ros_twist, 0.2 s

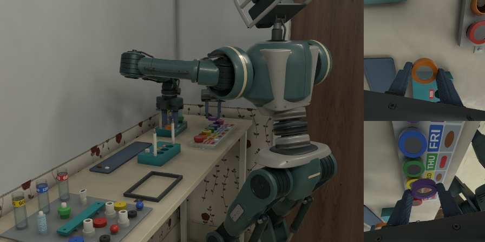R 418 -31 98, -36 33 -88, -68 -74 0, 43. L 413 207 95, 0 1 -100, -95 -30 0, 43. Base. Camera -983 1131 557, 79 -56 -26, -58 -81 -1

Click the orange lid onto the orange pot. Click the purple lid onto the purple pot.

right_twist: {linear: {x: 0.165, y: -0.196, z: -0.030}, angular: {x: 0.00, y: 0.00, z: 0.00}}
right_gripper: {position: 0.033}
left_twist: {linear: {x: -0.048, y: -0.264, z: -0.022}, angular: {x: 0.00, y: -0.02, z: 0.59}}
left_gripper: {position: 0.033}
cmd_vel: {linear: {x: 0.000, y: 0.000}, angular: {z: 0.00}}
